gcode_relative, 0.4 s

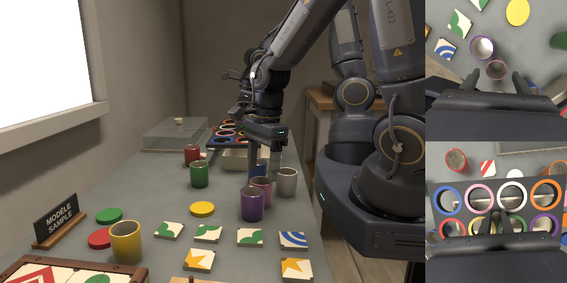R 413 -266 131, 26 -2 -97, 1 -100 2, 21. L 326 80 94, 6 4 -100, 59 -81 0, 74. Base. Camera 320 740 366, 18 -94 -29, -98 -18 -3

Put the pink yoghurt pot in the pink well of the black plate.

T1 G91 G1 X-45.9 Y-30.1 Z-15.7 A-0.8 B1.4 C0.6 S12.9
T2 G91 G1 X-0.3 Y-0.1 Z0.0 A0.2 B-0.4 C0.1 S74.0
